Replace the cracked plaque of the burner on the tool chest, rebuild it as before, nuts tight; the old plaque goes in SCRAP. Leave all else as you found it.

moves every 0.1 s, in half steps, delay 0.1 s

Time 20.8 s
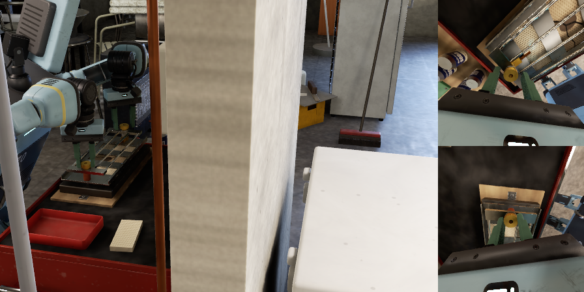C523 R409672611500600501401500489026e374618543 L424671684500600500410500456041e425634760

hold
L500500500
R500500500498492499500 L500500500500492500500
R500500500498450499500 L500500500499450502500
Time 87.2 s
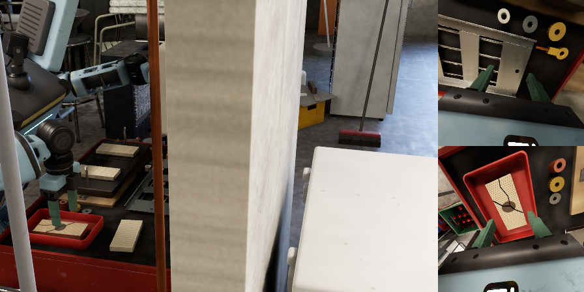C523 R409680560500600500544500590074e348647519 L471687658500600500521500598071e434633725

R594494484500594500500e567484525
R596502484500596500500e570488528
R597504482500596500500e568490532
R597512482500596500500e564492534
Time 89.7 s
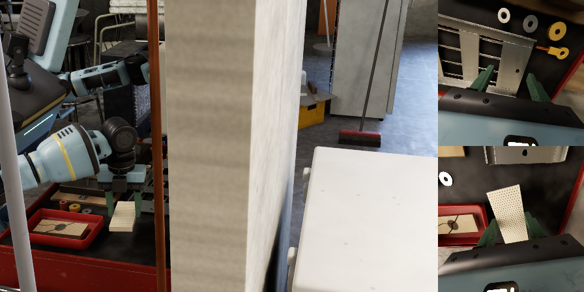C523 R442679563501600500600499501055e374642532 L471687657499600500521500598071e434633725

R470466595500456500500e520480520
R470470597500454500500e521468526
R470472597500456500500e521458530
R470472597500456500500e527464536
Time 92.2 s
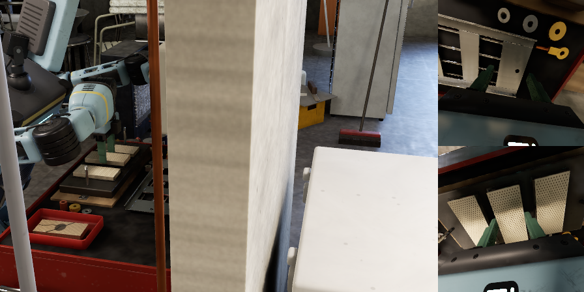C523 R417682647500600500522500598055e402635572 L471687658499600500521500598071e434633725

hold
R497502501
R497506501
R500508500
R500508500
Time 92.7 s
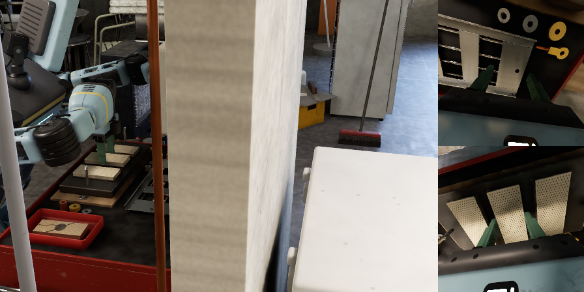C523 R416683647500600500522500598055e402635572 L471687658499600500521500598071e434633725

R500508500
hold
hold
hold
R500502500501500498513
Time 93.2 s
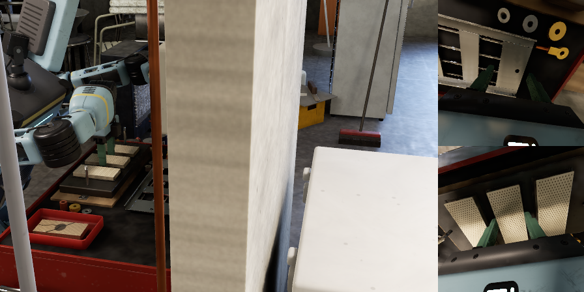C523 R416684647500600500522500598055e403636572 L471687658499600500521500598071e434633725

R500500500
R500486500
R500468500
R500456500
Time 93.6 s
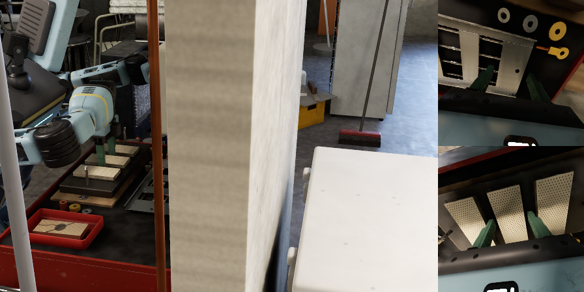C523 R416683647500600501522499598068e402636572 L471687657499600500521500598071e434633725

R500452500
R500448500
R503450495500500500503e491468503
R521460471
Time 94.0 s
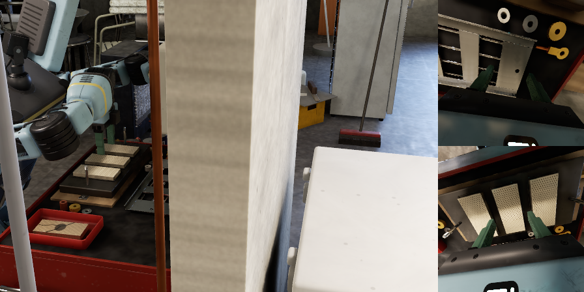C523 R416671647500600501522499598068e401629573 L471687658499600500521500598071e434633725

R542474442
R556488422
R561496413e473494449
R562506412e471488453
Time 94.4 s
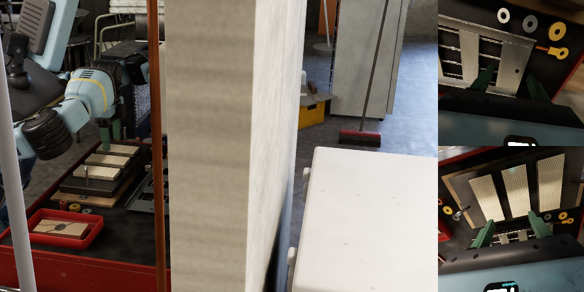C523 R424667637500600501522499598071e398629566 L471687658499600500521500598071e434633725

R564512413498500499500
R563524414
R562536416
R559542419
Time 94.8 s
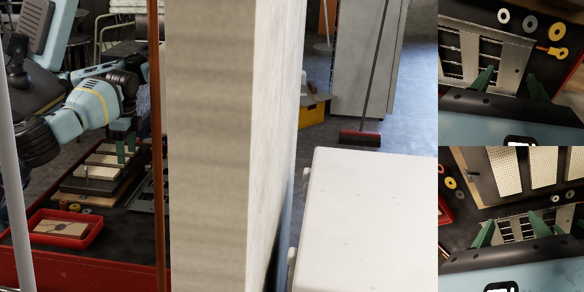C523 R438669617500600501522499598071e393631556 L471687658500600500521500598071e434633725

R558546421
R557548423
R554550428
R540548445
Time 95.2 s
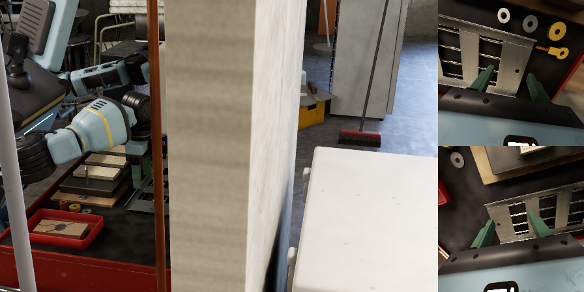C523 R450679599500600501522499598071e392638551 L471687658500600500521500598071e434633725

R525540466
R511522486
R502508497
hold
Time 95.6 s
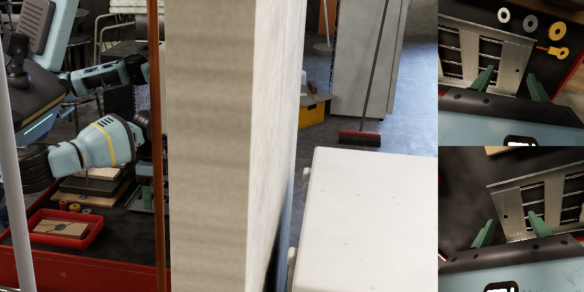C523 R457688591500600500522500598071e392643550 L471687657499600500521500598071e434633725

hold
R502510501 L502512501
R502520501 L502522501499502497500
R502526501 L502526501
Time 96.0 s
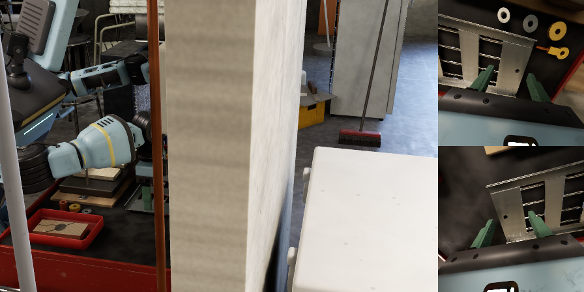C523 R457689591500600500522500598071e392643550 L471688658500600500521500598071e434633725

R502520501500502500500 L502522501500500500500
R500512500 L500514500
R500504500
L500500500
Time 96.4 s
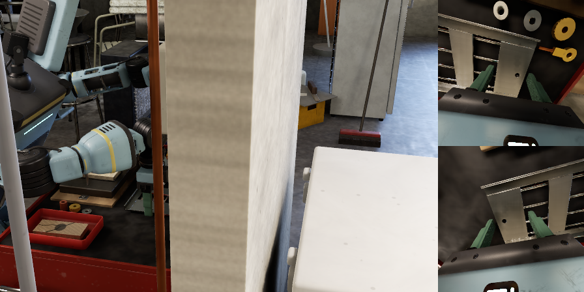C523 R457693591500600500522500597071e392645550 L472693658500600500522500598071e435636726

R500500500500500500474 L500500500500500500474
hold
hold
hold
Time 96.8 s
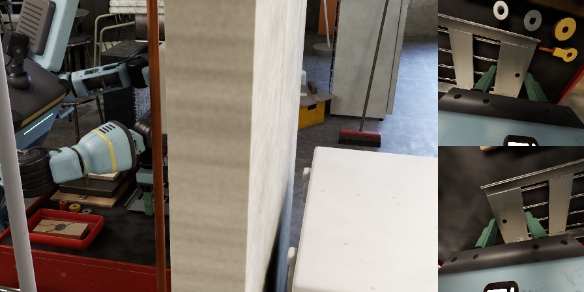C523 R457693591500600500522500597059e392645550 L472693658500600500522500598059e435636726

R500496500 L500496500
R497474501 L499474502
R492450505e497468501 L492450505
R469436515 L469436515
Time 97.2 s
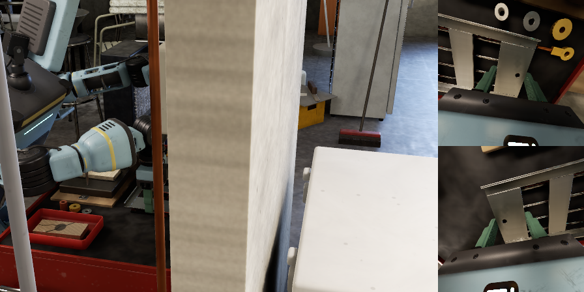C523 R457689591500600500523500597059e392644550 L471689658500600500522500598059e434635726

R444432528 L442432527e482456546
R429434535 L428434534e479454555
R423442538 L421442537e477464557
R420450539 L420450539e476470556
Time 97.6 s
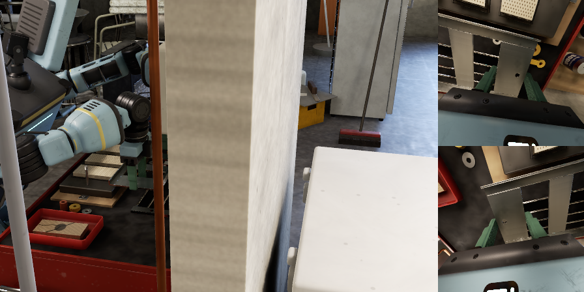C523 R444676597501600500522500597059e388636547 L459675664501600500522500598059e431626735

R419454540 L417454539e472468554
R416466541 L413466542
R412480543 L410480544502502501500
R411490545 L410490544
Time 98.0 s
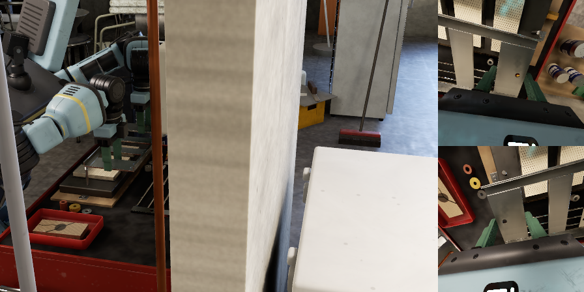C523 R426667606501600500522500598059e384631545 L441667673501600499521500598059e425620747

R415498543 L413500542
R437512531e496492500 L434514531
R464524519e498498499 L462524518
R486518507 L484518506
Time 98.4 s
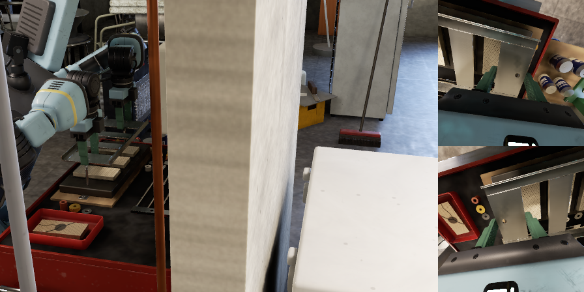C523 R410669615500600500522500598059e382629544 L424669681501600499521501598059e420620759

hold
hold
hold
hold
R502500501 L502502501503504499500
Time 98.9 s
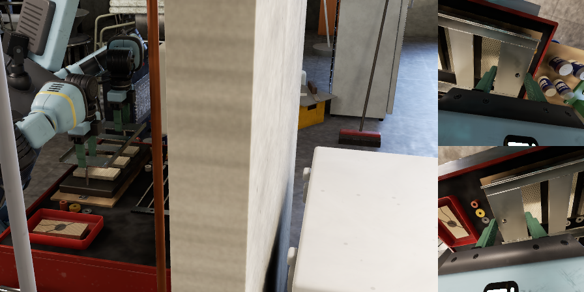C523 R409670615500600501522500598059e382629544 L424670681500600499521501598059e420621759

R504502500 L502504501504504500500
R504506500 L502506501
R502508501498500499500 L500510500
R500508500 L500512500
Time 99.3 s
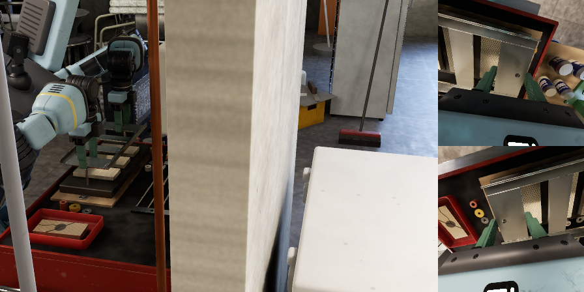C523 R410671615500600501522499597059e383629544 L424671681500600500521500598059e421621759

R500508500 L499510502
R500510500 L499510502
R500510500 L500510500
R500506500 L500508500
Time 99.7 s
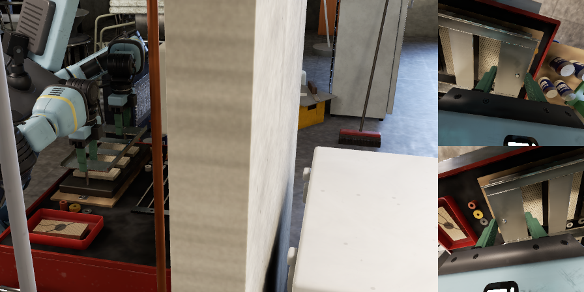C523 R410673615500600501522499597059e383631544 L424673681500600500522500598059e421622759

R500504500 L497506501e498494499
R500504500 L497506501
R500504500 L500506500
R500506500 L500506500
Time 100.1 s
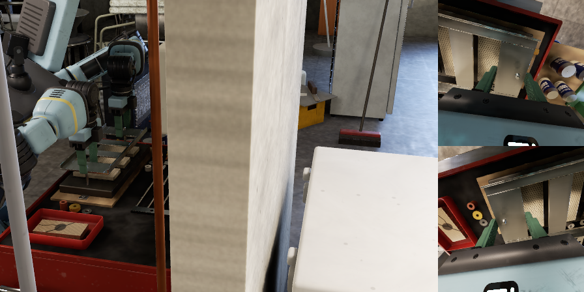C523 R410675615500600500522500597059e383631543 L424675681500600500521500598059e421622759

R502508501 L499508502
R500510500 L500510500
R500510500 L500510500
R500510500 L500510500
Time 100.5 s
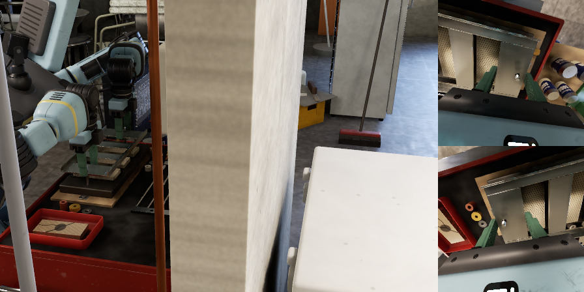C523 R410677615500600501523499597059e383633543 L424677681500600500522500598059e421623759

R502508501 L497512501
R500508500 L497512501
R500510500 L499510502
R502510501 L500510500
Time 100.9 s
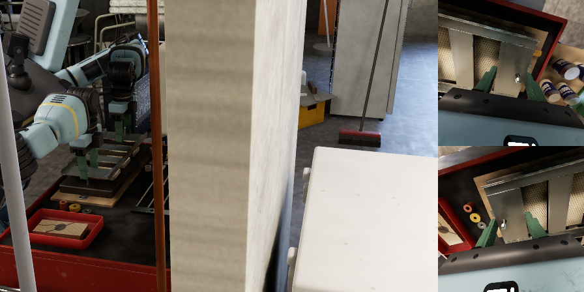C523 R410679615500600500522500597059e384634543 L424679681500600500522500598059e422624759

R500510500 L500510500
R500508500 L500510500
R500508500 L499510502
R502510501 L497512501
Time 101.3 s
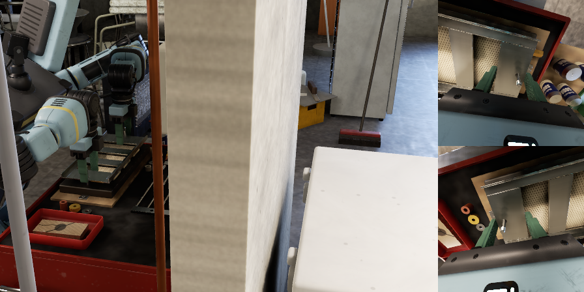C523 R410681615500600500522500597059e384635543 L424681681500600500522500598059e423625759

R500510500 L499510502
L500506500
hold
R500500500500500500500 L500500500502502501500
hold
